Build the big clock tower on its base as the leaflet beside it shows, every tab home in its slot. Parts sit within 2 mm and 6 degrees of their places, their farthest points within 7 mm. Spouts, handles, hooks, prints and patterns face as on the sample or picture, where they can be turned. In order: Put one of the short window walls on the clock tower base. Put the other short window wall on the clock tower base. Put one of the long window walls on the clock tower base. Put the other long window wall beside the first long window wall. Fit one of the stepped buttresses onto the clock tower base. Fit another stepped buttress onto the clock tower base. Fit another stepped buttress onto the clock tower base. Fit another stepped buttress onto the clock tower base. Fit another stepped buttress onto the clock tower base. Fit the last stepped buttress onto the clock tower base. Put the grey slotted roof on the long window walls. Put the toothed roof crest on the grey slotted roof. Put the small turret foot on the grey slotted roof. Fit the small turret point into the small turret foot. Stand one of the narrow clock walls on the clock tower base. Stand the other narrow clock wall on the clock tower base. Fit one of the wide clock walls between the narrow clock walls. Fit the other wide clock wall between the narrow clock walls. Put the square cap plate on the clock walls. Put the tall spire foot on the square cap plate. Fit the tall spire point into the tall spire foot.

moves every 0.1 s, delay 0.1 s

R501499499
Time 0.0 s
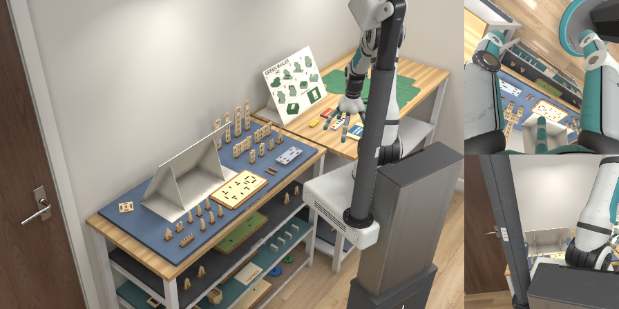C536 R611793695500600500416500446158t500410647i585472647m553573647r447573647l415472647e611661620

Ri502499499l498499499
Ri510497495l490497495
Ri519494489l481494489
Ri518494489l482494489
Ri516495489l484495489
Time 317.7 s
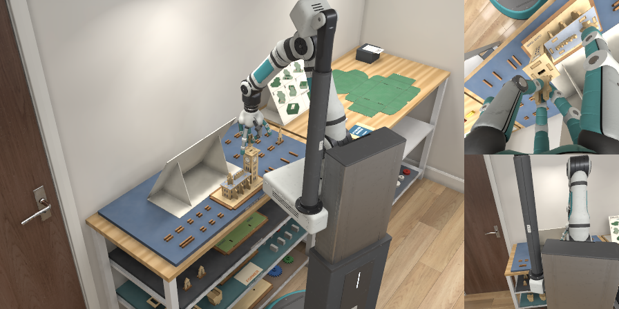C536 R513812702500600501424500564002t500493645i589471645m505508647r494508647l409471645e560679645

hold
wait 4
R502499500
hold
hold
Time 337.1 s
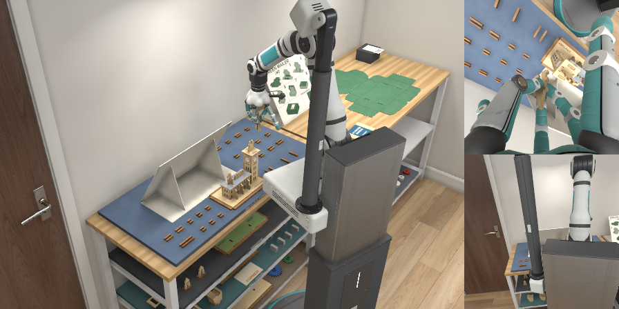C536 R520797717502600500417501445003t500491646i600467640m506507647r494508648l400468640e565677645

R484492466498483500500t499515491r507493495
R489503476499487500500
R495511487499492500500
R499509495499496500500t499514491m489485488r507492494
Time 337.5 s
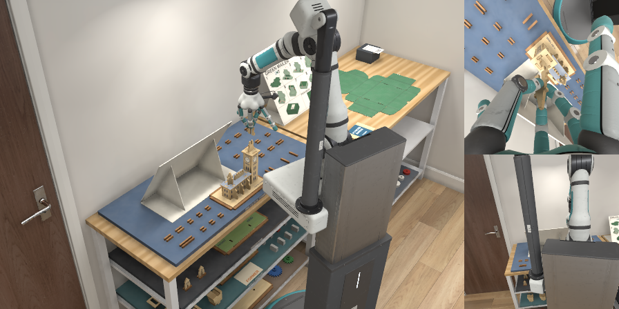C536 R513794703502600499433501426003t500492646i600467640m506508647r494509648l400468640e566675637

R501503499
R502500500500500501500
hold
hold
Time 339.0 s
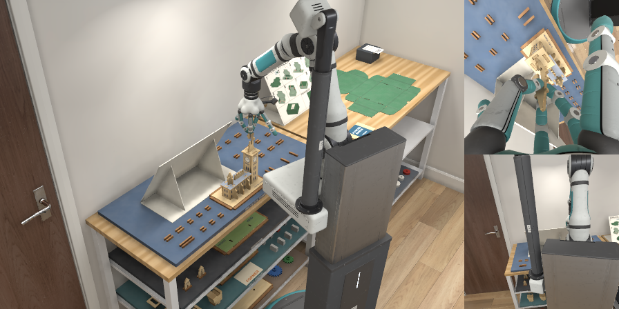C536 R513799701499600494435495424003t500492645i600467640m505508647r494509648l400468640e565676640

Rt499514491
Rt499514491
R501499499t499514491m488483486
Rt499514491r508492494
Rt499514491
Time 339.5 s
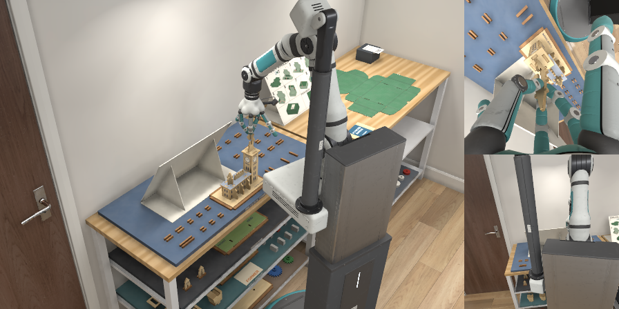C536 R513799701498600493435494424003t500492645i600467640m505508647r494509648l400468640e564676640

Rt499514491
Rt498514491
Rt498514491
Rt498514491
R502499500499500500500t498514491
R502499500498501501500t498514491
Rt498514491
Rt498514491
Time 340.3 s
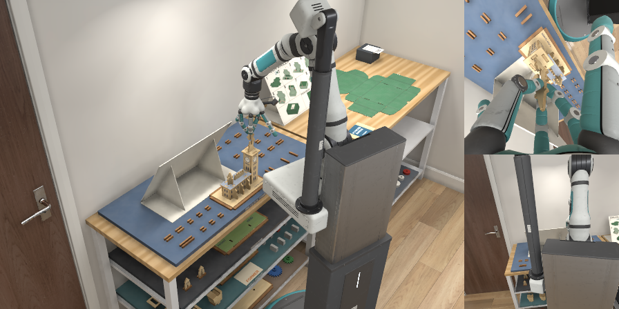C536 R513799701498600492435493425003t500492645i600467640m505508647r494509648l400468640e564676641

Rt498514491m487483485
Rt498514491
Rt498514491
Rt499512493m491485489r510487490
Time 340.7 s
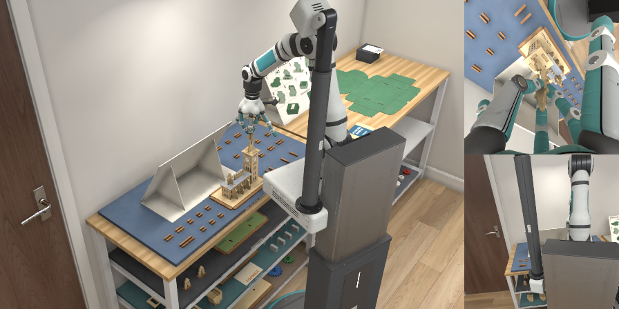C536 R513799701498600492435492425003t500492645i600467640m505508647r494509648l400468640e564676641

Rt499512493
Rt499513491m489484487r510489491
Rt499514491
Rt499514491
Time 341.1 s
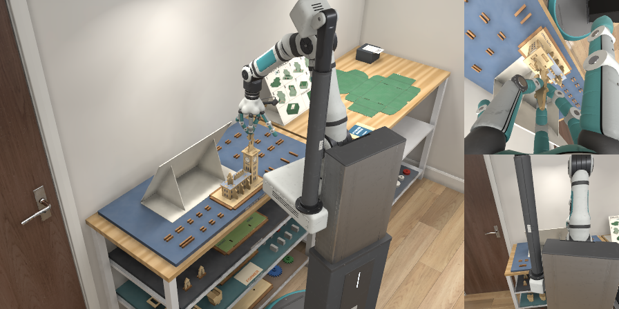C536 R513799701498600492435492425003t500491646i600467640m506507647r494508647l400468640e564676641

R501500499t499514491
R501504499501500499500t499513491
R501507499t499513491
R501505499501500499500t499513492
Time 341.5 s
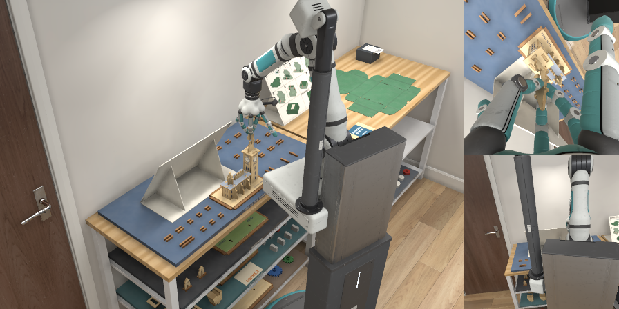C536 R513800701498600492434493425003t500491645i600467640m506507647r494508647l400468640e564677641

R502502499t499513492
Rt499513492
Rt499513492
Rt499513492m489484487
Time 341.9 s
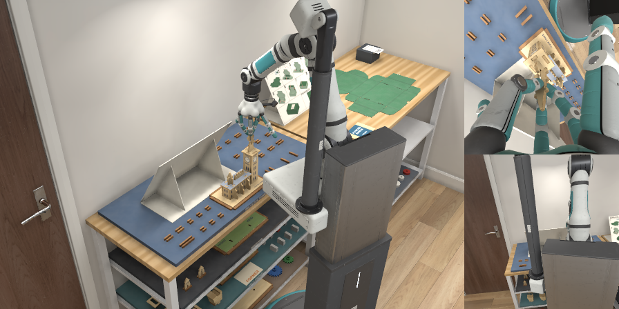C536 R513801701499600493434494425003t500491645i600467640m506507646r494508647l400468640e563677642

Rt499513492r510490491
R502502499t499513492
R502507499t499513492
R502511499499501500500t499513492
R501509500t499513492
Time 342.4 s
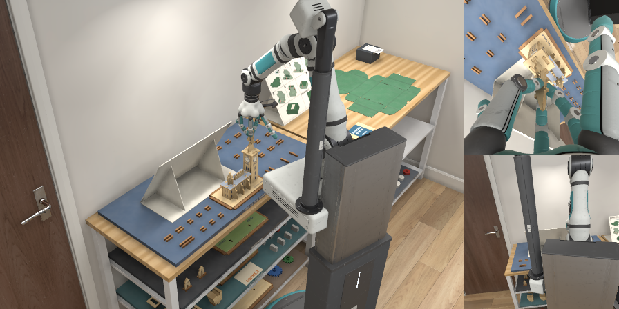C536 R513802701499600493434494425003t500491645i600467640m506507646r494508647l400468640e563677642

R501504500t499513492m490484487
Rt499513492
Rt499513492
Rt499513493
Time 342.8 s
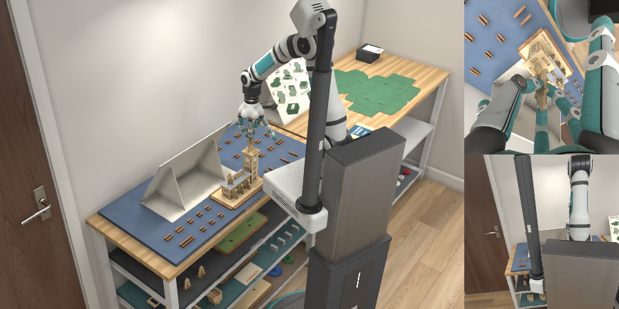C536 R513804701499600493434494425003t500491645i600467640m506507646r494508647l400468640e562677643

R502504499t499513493r510490492
R501507499500501500500t499513493
Rt499513492m490484488
Rt499513492
Rt499513492
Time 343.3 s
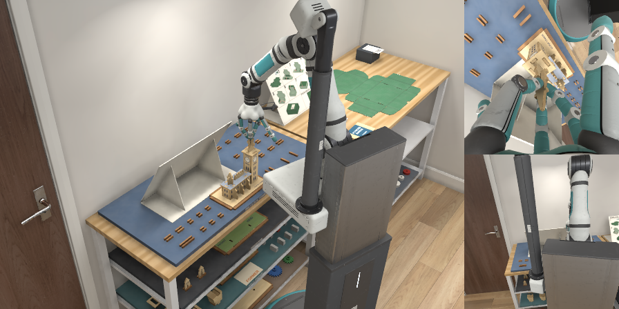C536 R513805701499600493433494426003t500491646i600467640m506507646r495508647l400468640e562678644

Rt499513492
R502502499t499513492
R502505499500501500500t499513491
R501508499501502500500t499513491
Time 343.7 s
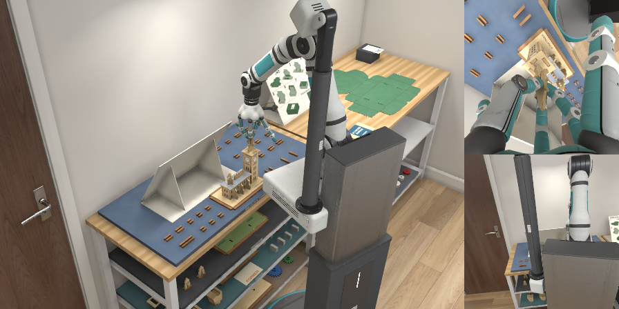C536 R513806701499600493433494426003t500491646i600467640m506507646r495508647l400468640e562678644

R501507499t499513492
hold
hold
hold
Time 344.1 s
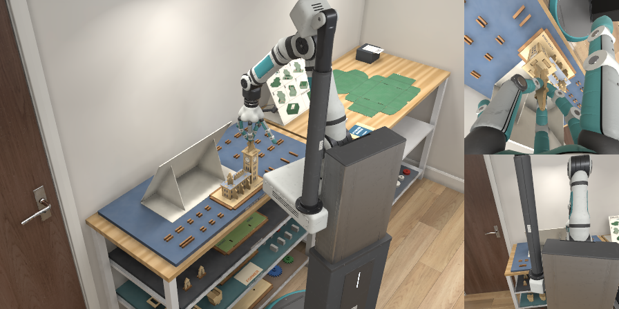C536 R513807701499600494432495427003t500491645i600467640m506507646r495508647l400468640e561678644

R501504500499501500500
R501506500
R501505500
R502503499
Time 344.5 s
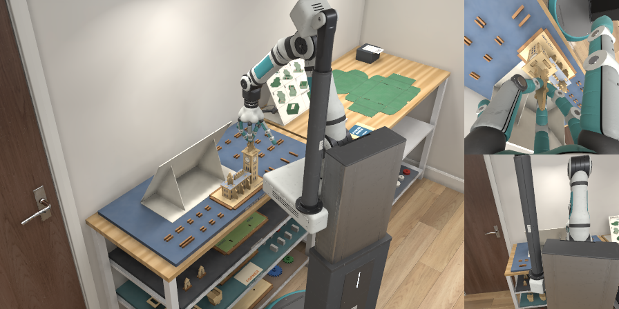C536 R513809701499600493431495428003t500491645i600467640m507507646r495508647l400468640e560678645

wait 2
R501501499t499516490m488482486r511488490
R501500499t499514492m490485489r510489492
Rt500505498m496495497r503496498
Rt500499500m500501500r500501500
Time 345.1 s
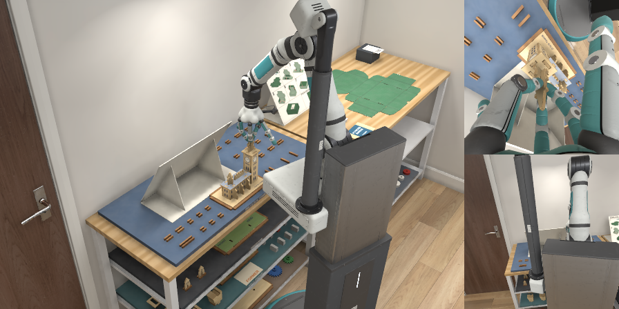C536 R513809701499600493431495428003t500491646i600467640m507506646r495508647l400468640e560678645

Rr500501500
Rt500499499m501500499r500501499
Rt500499500m500500499r500500499
Rt500498500m501501499r499501499
Rt500497500
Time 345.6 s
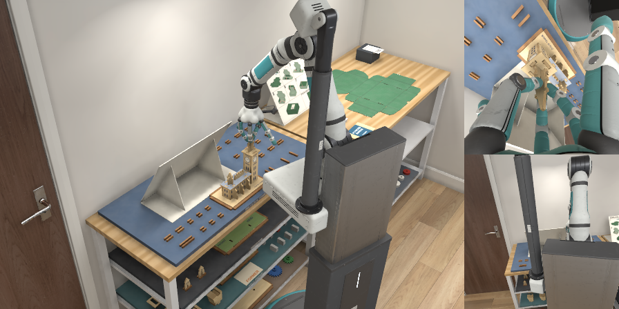C536 R513809701499600493431495428007t500489645i600467640m508509646r493510647l400468640e560678646

R501499500
R501494500501498500500t500499500i502499498r499501500l498499498
R502490500503496499500t500500501i507498495m500501501r499501500l493498495
R502488500503495499500i508498494l492497494
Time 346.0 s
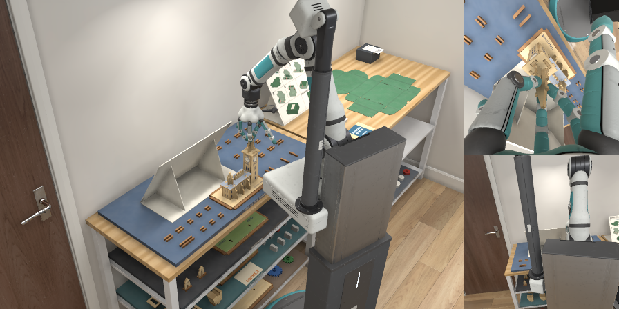C536 R513808701500600494433496426011t500487645i601467639m509510646r492511647l400467640e561678645

R502489500503495499500i507498495l493498495
R502493500
R502497500500499500500
hold
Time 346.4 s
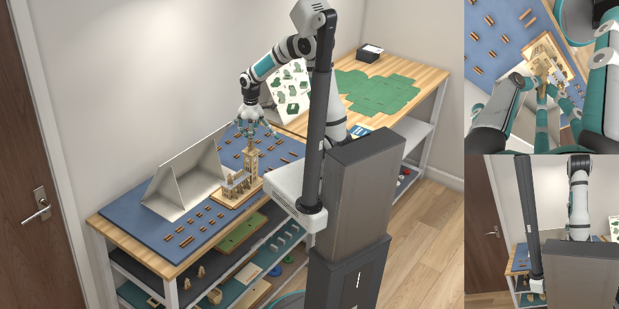C536 R513804701501600498437499423012t500487646i607465634m509511647r492511647l392465634e562677642

Rt500501501i505498495m498498500r501498500l495498495
Rt500504501m496496500r503496500
Rt500505500i505498495r503495500
Rt500506499m499499499r504495499
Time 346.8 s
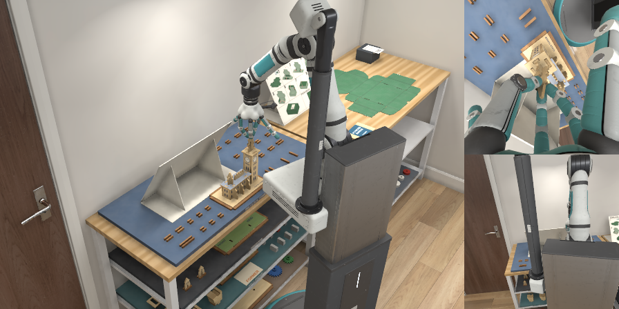C536 R513804702501600497437499422008t500489647i608465633m507509648r493510647l388464630e562677642

Rt500505497m496496497r503496497
Rt500512492i502500498m492490492r507491492l504501504
Rt500519487i499501501m488484488r511485488l506502505
Rt500521485i496501504m487483486r512484486l506502505
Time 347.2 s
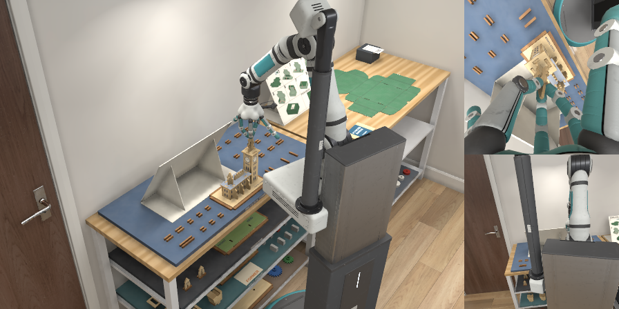C536 R513804702501600497437499422004t500491646i608465634m506508647r494508647l388464630e562677642

Rt500520486i495501504r512484487l506502505
R501499499t500523483i496501503m486481485r513482485l506502505
R502503499501500501500t500530475i496501503m482476477r517477478l506502505
R502508498501501502500t500531473i497501502m481475476r518476477l506502504
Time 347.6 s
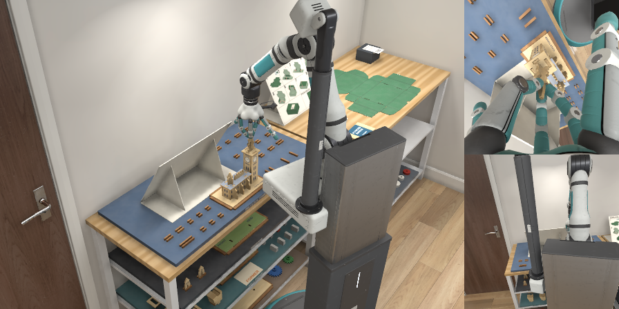C536 R513804702501600498437499422003t500492646i603466638m506508647r494508646l396466637e562677642

R503512498501501502500l506502504
R503513498t500530474i498501501l505502503
R502509499501501501500i497501502m482474476l505502503
Ri496501502r517475477l505502503
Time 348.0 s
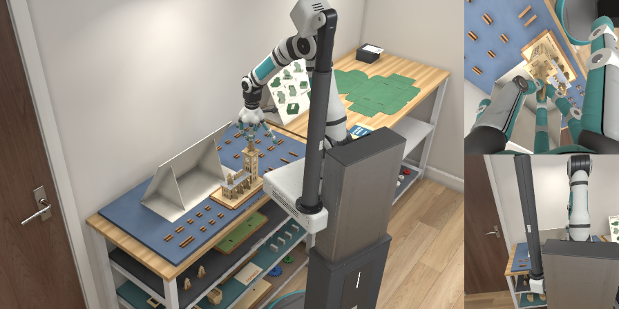C536 R513808701499600499436499423002t500493645i599468640m505508646r494508646l403468641e562677643

R502503499500500500500i496501503l504501502
hold
Rt500529475i498501501m482474475l503501501
Ri503499498
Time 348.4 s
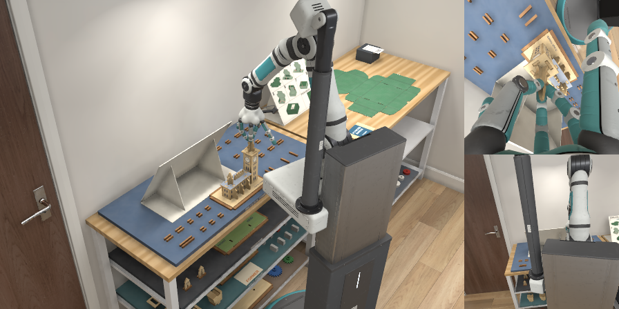C536 R513808701498600500436499423002t500493645i596469642m505508646r494508646l408470644e562677643

Ri503499498l503501501
Ri501500499
Ri500500499
R502501499i499500500
R502500498t500523483i499500501m486479483r513480484
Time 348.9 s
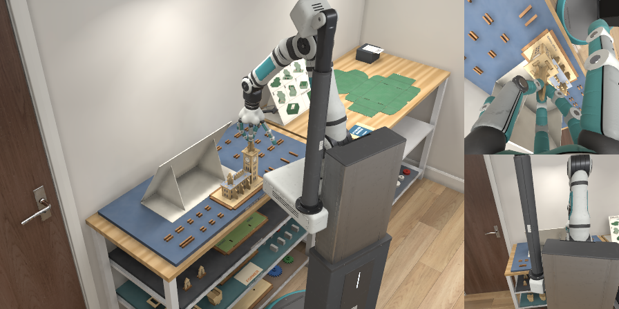C536 R513808701498600500436499423002t500493645i597469642m505508646r494508646l411471645e562677643

Rt500509495i500500501m495492495r505493495
Rt500500499m500501500r500501500
Rt500500499
Rt500500499i500500499m500500499r500500499
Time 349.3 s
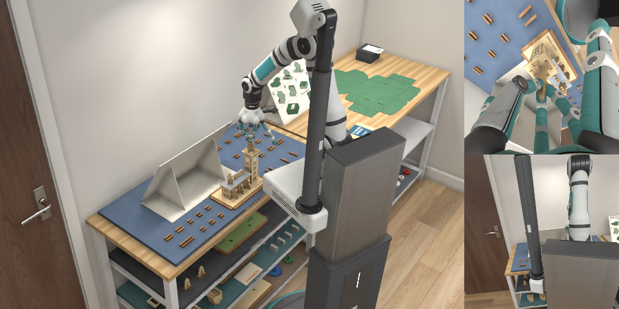C536 R513808701498600500436499423004t500491646i597468642m506509647r493509647l411471645e562677642

Rt500500499i501500499m500500499r500500499
Rt500498499i503499498m501502499r499502499
Rt500498500i503499498
R501499500t500498500
